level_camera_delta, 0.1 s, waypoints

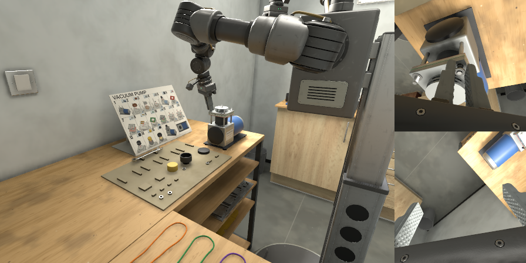R 376 -88 1179, -1 100 0, -91 -1 -41, 110. L 63 249 1034, 23 97 9, -35 0 94, 14. Base. Camera 444, 0 34 94, 100 0 0

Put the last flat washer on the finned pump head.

R500500500 L501505500500500499498 B500500501
